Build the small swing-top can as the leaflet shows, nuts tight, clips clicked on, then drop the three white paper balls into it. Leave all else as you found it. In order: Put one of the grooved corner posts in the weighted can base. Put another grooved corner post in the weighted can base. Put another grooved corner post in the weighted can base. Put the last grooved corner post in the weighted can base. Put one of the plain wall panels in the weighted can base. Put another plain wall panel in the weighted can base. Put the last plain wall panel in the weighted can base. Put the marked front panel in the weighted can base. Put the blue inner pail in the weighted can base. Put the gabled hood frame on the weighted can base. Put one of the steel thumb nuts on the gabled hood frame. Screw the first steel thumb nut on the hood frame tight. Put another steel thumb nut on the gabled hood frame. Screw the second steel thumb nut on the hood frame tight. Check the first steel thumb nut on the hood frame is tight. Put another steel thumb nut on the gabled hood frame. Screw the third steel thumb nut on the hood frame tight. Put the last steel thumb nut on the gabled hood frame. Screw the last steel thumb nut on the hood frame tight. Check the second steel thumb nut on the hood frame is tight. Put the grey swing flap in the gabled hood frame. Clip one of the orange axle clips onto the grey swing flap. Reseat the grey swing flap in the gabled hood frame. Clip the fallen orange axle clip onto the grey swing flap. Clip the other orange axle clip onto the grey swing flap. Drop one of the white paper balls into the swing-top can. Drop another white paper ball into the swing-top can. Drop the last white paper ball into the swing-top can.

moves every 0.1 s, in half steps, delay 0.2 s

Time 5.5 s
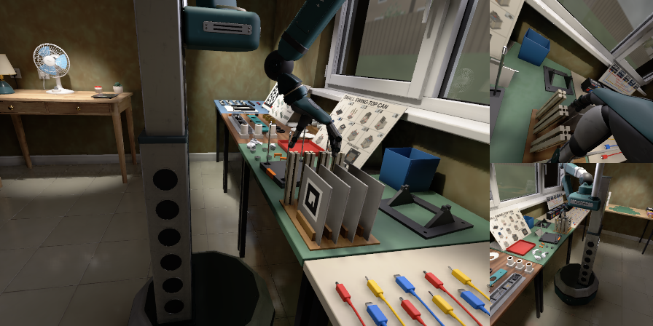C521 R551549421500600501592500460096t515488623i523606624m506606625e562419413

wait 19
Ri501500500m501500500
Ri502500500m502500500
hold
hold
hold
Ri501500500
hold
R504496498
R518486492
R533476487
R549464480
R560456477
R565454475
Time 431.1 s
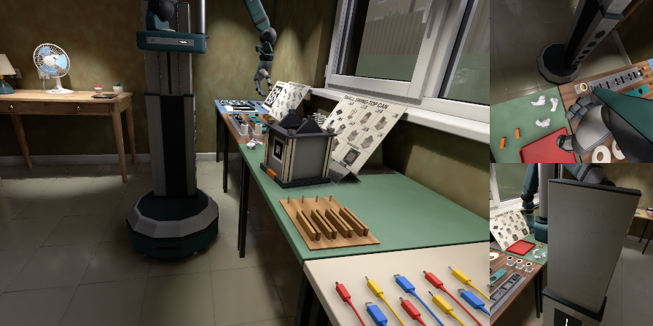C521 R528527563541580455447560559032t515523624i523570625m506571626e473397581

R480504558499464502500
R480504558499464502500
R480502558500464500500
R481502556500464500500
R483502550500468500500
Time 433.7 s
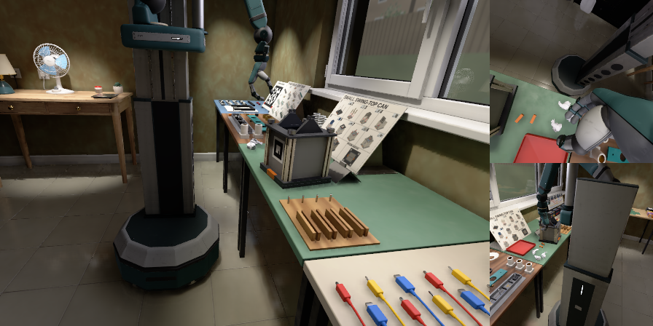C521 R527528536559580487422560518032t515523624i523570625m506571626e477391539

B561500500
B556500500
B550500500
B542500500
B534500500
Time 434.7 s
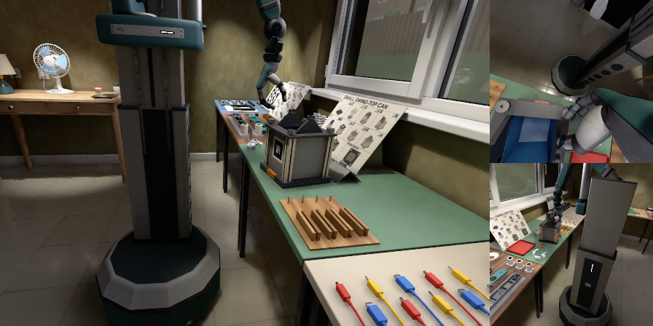C521 R533528485559580487422560518032t515523624i523570625m506571626e483391488

hold
hold
hold
hold
hold
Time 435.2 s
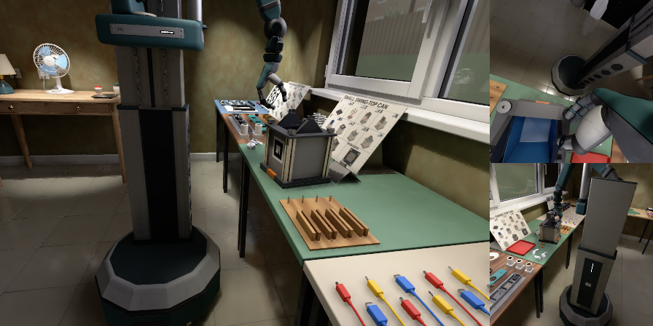C521 R533528484559580487422560518032t515523624i523570625m506571626e483391487

hold
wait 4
R497504501
R494532503500506500500
R487556506500512500500
R491552504
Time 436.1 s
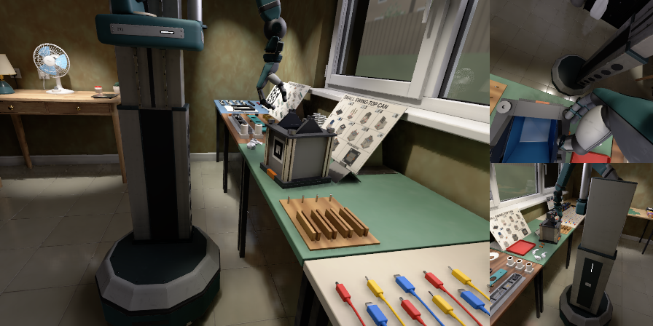C521 R532528484559580487422560518032t515523624i523570625m506571626e483392488

R495532501500510500500
R497514498500550500500
R499508495500594500500i501503501m501503501
R499508495500614500500m501504501
R497508494500618500500i501505501m501505502
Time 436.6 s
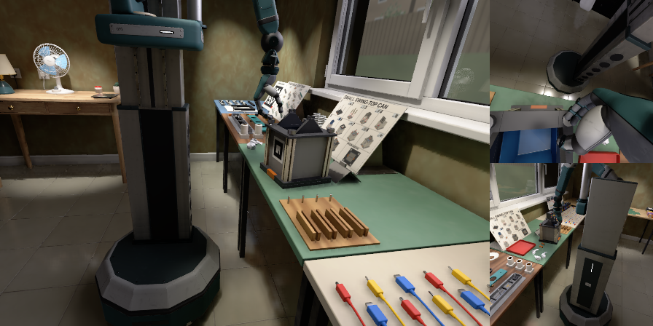C521 R530538485557580479425560528029t515523624i523567625m506567624e488399489

R495506493500618500500i501506501m501506502
R495506493500618500500i501507501m501507502
R494508494500618500500i501507501m501507502
R493508496500618500500i502507502m501507503
R491508495500618500500i502508502
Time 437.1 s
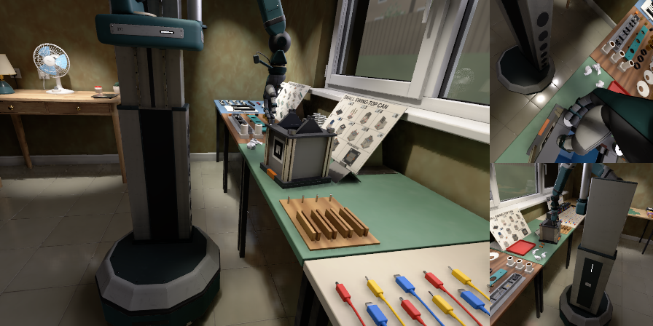C521 R528538483503580440496560580029t515523624i523568625m506568624e489401489

R490510497501618503500m500507503
R489510498501618503500
R489512498501610503500i501508501m500507503
R489512498501570503500
R489512496501526503500
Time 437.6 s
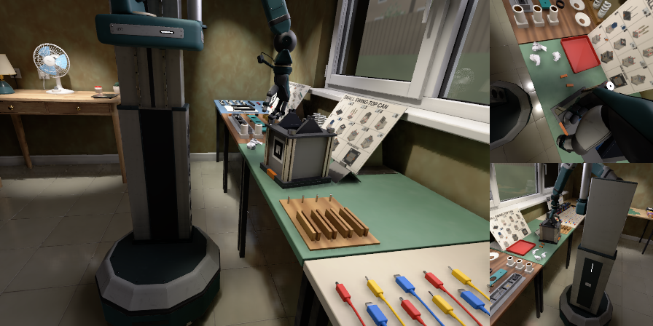C521 R525538484448580470570559539031t515523624i524569625m507570625e490402485

Ri501508501
R490512497i501508501
R490512497500508504500
R491512499500550504500m499507502
R490512501501594505500i501508501
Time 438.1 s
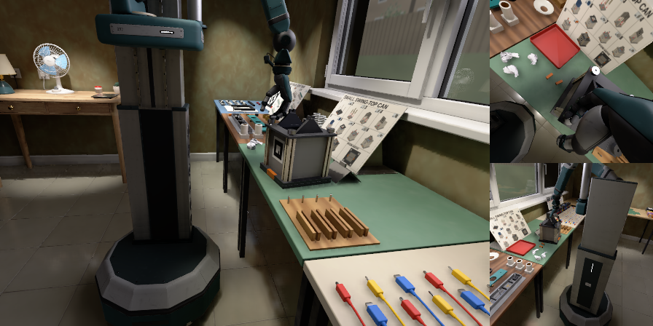C521 R525538485443581488579559516031t515523624i524570625m507570625e489401484

R490512501501614505500
R492512502501618503500
R492512502501618503500i501508502m499508503
R494512503501618505500
R494512503501618505500
